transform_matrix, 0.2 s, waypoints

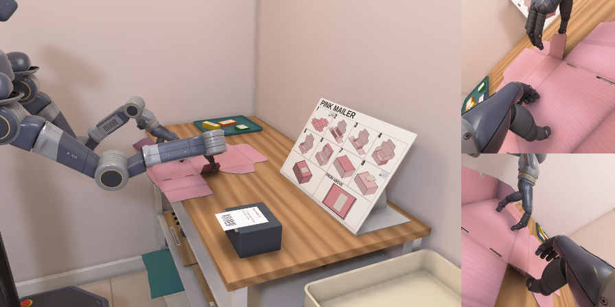R 664 -97 910, 30 40 -87, 1 91 42, 53, tips 15 12 124, 21 80 125, 4 81 126, -12 81 121, -28 83 109. L 549 57 867, 0 0 -100, -98 20 0, 65, tips 15 -10 125, 21 -91 126, 4 -89 125, -12 -92 122, -27 -92 108. Base. Camera 300 -1234 1419, 33 86 -38, 93 -36 0
right matrix: -0.955 0.007 0.297 0.664 0.132 0.906 0.402 -0.097 -0.266 0.423 -0.866 0.910; gripper: 0.053; thumb: 0.015 0.012 0.124; index: 0.021 0.080 0.125; middle: 0.004 0.081 0.126; ring: -0.012 0.081 0.121; little: -0.028 0.083 0.109
left matrix: -0.204 -0.979 -0.004 0.549 -0.979 0.204 -0.001 0.057 0.002 0.004 -1.000 0.867; gripper: 0.065; thumb: 0.015 -0.010 0.125; index: 0.021 -0.091 0.126; middle: 0.004 -0.089 0.125; ring: -0.012 -0.092 0.122; little: -0.027 -0.092 0.108
base: 0.000 0.000 0.000

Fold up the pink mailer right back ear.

right matrix: -0.952 -0.025 0.305 0.663 0.089 0.931 0.354 -0.085 -0.293 0.364 -0.884 0.915; gripper: 0.051; thumb: 0.015 0.014 0.124; little: -0.027 0.083 0.109
left matrix: -0.205 -0.979 -0.018 0.545 -0.979 0.205 0.005 0.057 -0.001 0.019 -1.000 0.853; gripper: 0.073; thumb: 0.015 -0.003 0.125; index: 0.021 -0.091 0.125; middle: 0.004 -0.091 0.125; little: -0.027 -0.094 0.107
